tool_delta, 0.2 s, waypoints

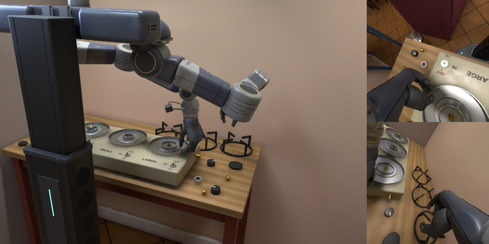R 210 453 1146, 1 100 0, -62 0 78, 23, tips 15 21 124, 15 73 125, 6 43 74, -10 40 66, -22 39 60. L 16 524 1035, -32 85 41, -54 -52 66, 9, tips 15 -34 124, 25 -58 125, 7 -57 125, -10 -42 57, -22 -41 51. Base. Camera 637, 1 37 93, 100 -3 0

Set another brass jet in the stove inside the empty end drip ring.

R500501500500500499499t500500500i500500500m500501500r500501500l500500500 L504546505500500501542t500525500i500476500m500477500r500501504l501502506 B500500500
